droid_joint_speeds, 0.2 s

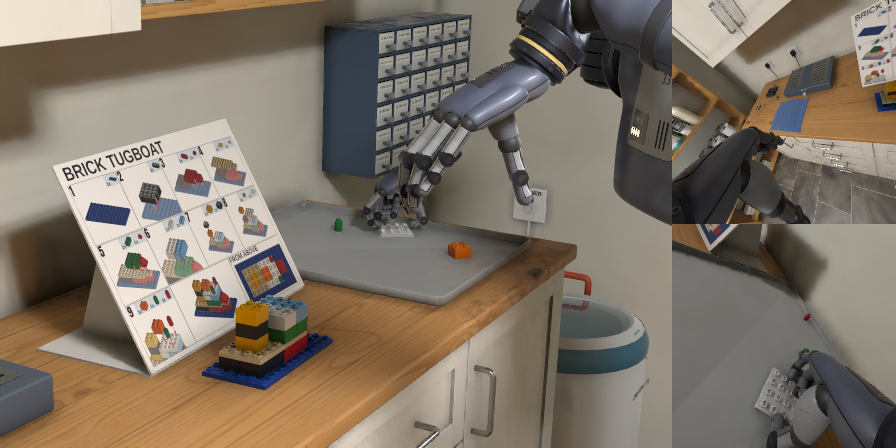R joints 90 108 -130 75 148 -26 -69, 270 -701 9, 0 0 -100, 100 -9 0, 32, tips 16 14 109, 15 80 109, 6 43 74, -10 40 66, -21 39 60. L joints 98 73 -74 128 -104 86 -126, 461 283 328, 0 0 -100, -100 0 0, 96, tips 15 12 123, 21 -106 124, 4 -106 125, -13 -107 122, -28 -104 102. Torso joints 806. Camera 800 1292 589, -20 -94 -27, -98 20 2

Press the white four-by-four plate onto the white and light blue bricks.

[0.01, -0.01, -0.01, -0.01, 0.01, 0.00, 0.00, 0.66, 0.002, 0.010, -0.005, 0.003, -0.011, -0.005, 0.000, 0.000, 0.000, 0.000, 0.000, 0.000, 0.000, 0.000, 0.000, 0.00, 0.00, 0.00, 0.00, 0.00, 0.00, 0.00, 0.00, 0.000, 0.000, 0.000, 0.000, 0.000, 0.000, 0.000, 0.000, 0.000, 0.000, 0.000, 0.000, 0.000, 0.000, 0.000, 0.000]
